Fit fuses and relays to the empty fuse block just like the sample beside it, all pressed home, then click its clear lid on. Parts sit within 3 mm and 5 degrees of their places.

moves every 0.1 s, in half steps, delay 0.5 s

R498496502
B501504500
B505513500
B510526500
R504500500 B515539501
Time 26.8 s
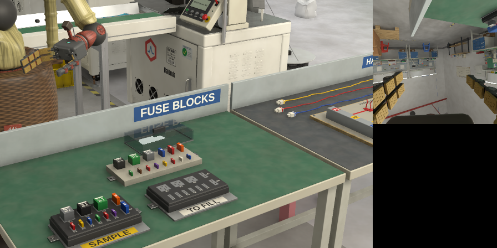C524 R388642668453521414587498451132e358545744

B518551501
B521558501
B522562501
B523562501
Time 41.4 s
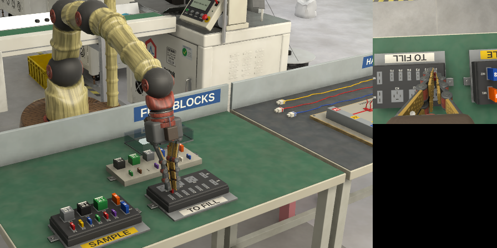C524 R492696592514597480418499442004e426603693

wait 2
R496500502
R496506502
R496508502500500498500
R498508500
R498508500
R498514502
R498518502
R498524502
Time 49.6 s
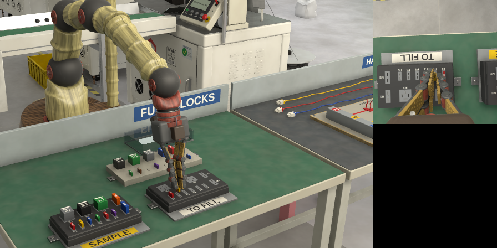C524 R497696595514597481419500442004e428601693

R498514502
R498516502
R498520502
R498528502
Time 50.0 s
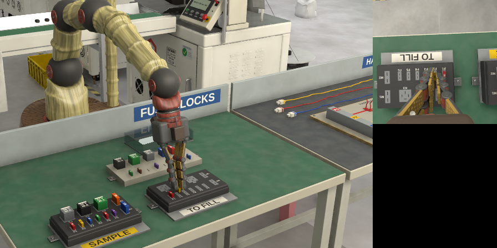C524 R497697595514597481419500442004e428601693

R498534502
R498538502
Re502538496
Re504536498
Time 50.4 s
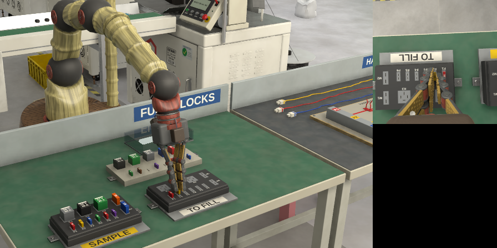C524 R497698595514597480418500442004e429602693

R498514502
R498500502
R498496502
R498494502500500500500
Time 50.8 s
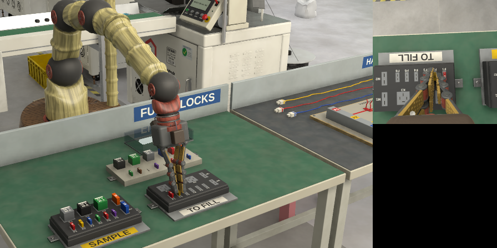C524 R497699595514597480418500442004e429604692

hold
hold
R498496502500500500510
R498496502500500500507
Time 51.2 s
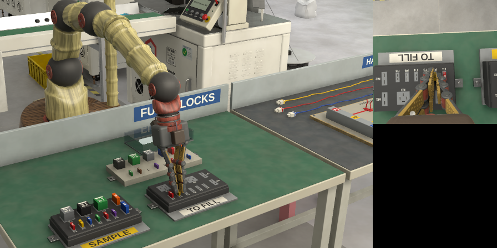C524 R497699595514597481418500442004e429605693

hold
hold
hold
hold
R496488502
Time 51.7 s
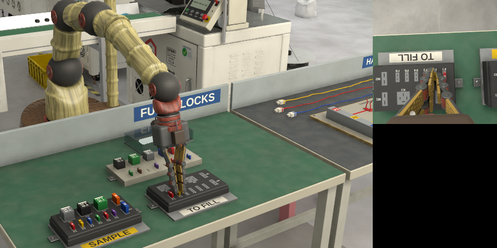C524 R497699595513597481418500442004e429604693

R496474502
R499464514498500500504
R501464538
R504474571500500500500
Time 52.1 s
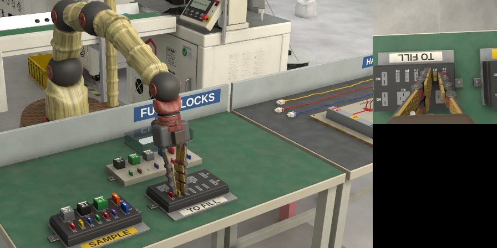C524 R497699595513597481418500442013e429604693

R506482593
R509492605
R509494607
R509496607
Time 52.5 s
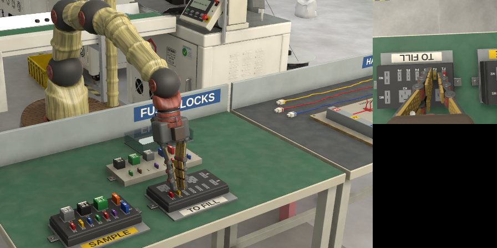C524 R497695596514597480418499442013e428601696

R507498607
R507502607
R507502607
R509506607
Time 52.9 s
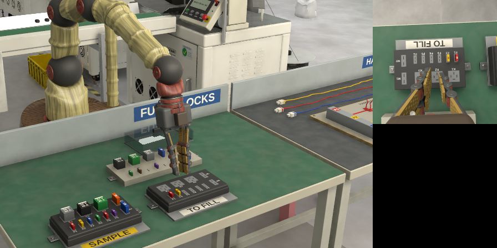C524 R499692615514597479418499442017e424594709

R509512605
R506524591
R505536563
R501540534
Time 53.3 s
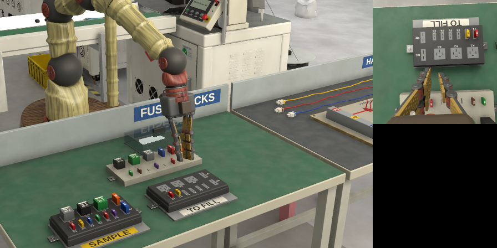C524 R501693636514597479418499442017e420589722

R499532512
R496520504
hold
hold
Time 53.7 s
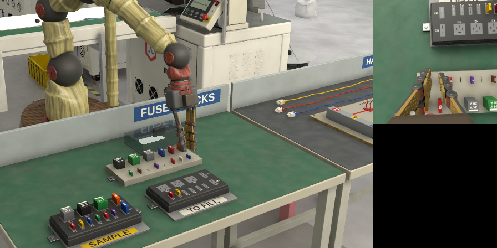C524 R503696656514597479418499442017e417587730

hold
hold
R498496500498500500483
hold
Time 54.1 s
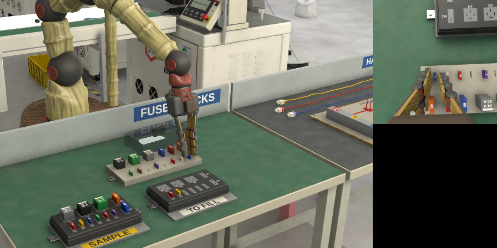C524 R504703658513597480418499442017e418588729

hold
hold
hold
hold
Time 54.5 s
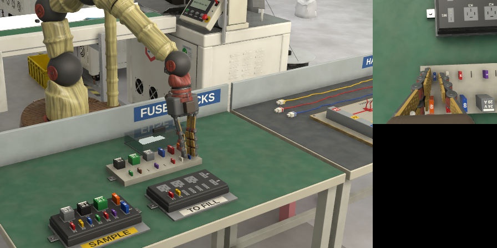C524 R504703658514597480418499442017e418588729

hold
hold
hold
hold
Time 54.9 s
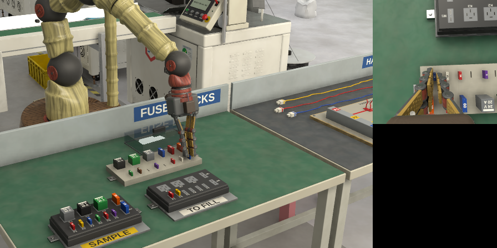C524 R504703658513597479418499442005e418588729

hold
hold
R498486502
R498472500
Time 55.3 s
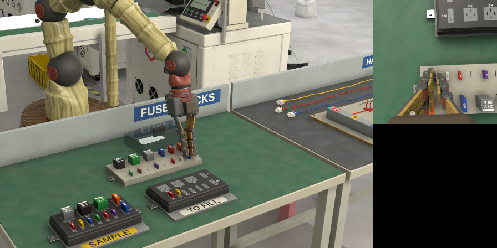C524 R504703658513597479418499442004e418588729

R499452490
R496444472
R495450441
R495464415
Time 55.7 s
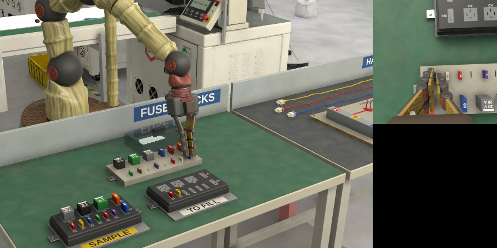C524 R504702658513597479418499442004e418588730

R496478401
R495486397
R495490397
R495492399498500498500
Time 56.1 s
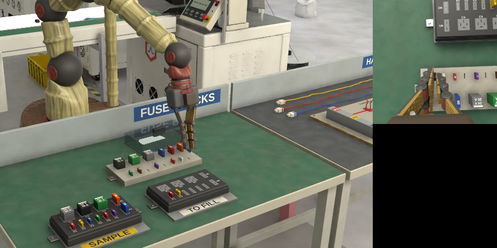C524 R503693653514597479419499442004e417586728

R495494399
R493496397
R495500397
R496504401
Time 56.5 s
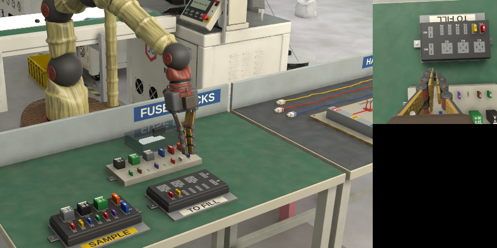C524 R503690632513597480418499442004e422589717

R495516421
R495522443
R496522474
R499514492
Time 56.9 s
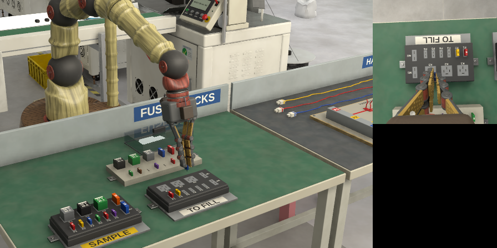C524 R502691611514597481419500442004e427594704

R498508502
hold
R498498502
Re504536494
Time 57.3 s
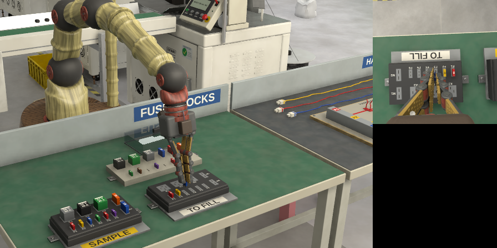C524 R501695598514597480419500442004e430600695

Re504534494
Re504532494
hold
R496498502
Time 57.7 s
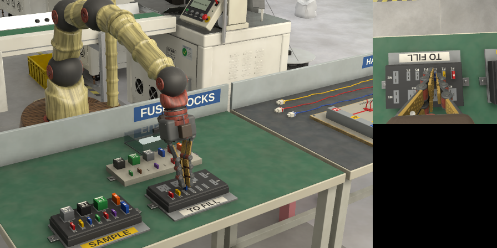C524 R501697598514597480418500442004e430601695

R496502502
R496508502
R498512502
R498518502
R498522502
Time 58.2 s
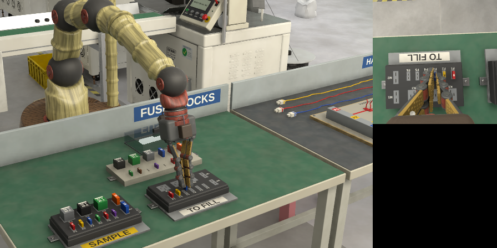C524 R501697598514597480418500442004e430602695

R498530500
R498534502
R498532502
R496532502
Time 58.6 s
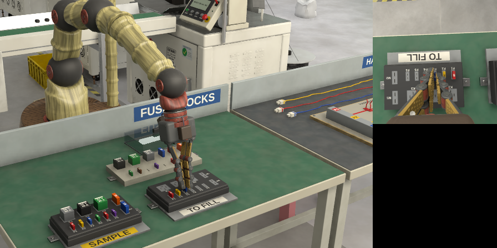C524 R501698598514597479418500442004e430602695

R496522502
R498504502
R498496502
R498494502
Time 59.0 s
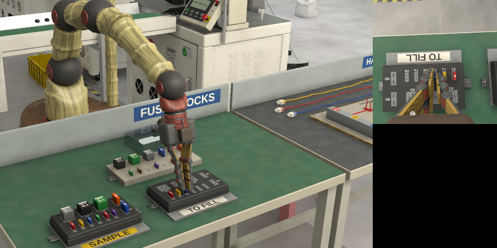C524 R501699598515597479418499442004e431603694

hold
hold
R496494502500500500510
R496494502500500500507
